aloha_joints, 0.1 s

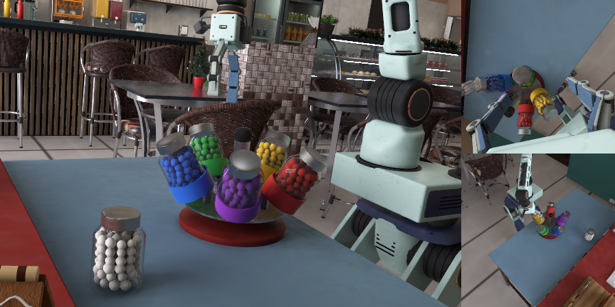R joints -3 10 -49 108 20 71 -7, 362 -215 239, 8 19 -98, -72 -66 -19, 132. Torso joints 286. Base. Camera 941 788 383, -51 -83 -23, -86 50 11
[-0.046, 0.183, -0.852, 1.894, 0.355, 1.233, -0.119, 0.96, 0.286, 0.000, 0.000, 0.000]

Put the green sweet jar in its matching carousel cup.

[-0.115, 0.020, -0.872, 1.957, 0.137, 1.213, 0.012, 1.00, 0.286, 0.000, 0.000, 0.000]
